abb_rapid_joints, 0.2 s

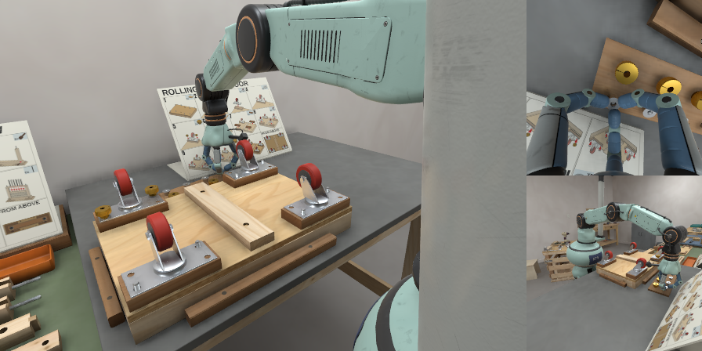R joints 7 69 36 1 67 -92, 676 -87 23, 0 0 -100, 9 100 0, 15, tips 0 -17 132, 13 7 133, -12 7 132. Torso joints 277. Base. Camera -81 286 352, 76 -53 -39, -59 -81 -5
MoveAbsJ [7.0,68.8,36.2,0.8,67.3,-91.9], vmax, fine, tool0;
g_MoveTo 14.5;
Set_thumb [0.0,-16.6,132.2];
Set_index [13.0,7.1,132.5];
Set_middle [-12.4,7.4,132.1];
Set_torso [277.0];
Set_base [0.0,0.0,0.0];

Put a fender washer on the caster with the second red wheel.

MoveAbsJ [7.0,67.7,36.6,0.8,68.0,-92.0], vmax, fine, tool0;
g_MoveTo 0.1;
Set_thumb [0.0,-13.7,130.5];
Set_index [9.2,5.2,130.5];
Set_middle [-9.1,5.6,129.6];
Set_base [-0.1,-0.1,0.0];
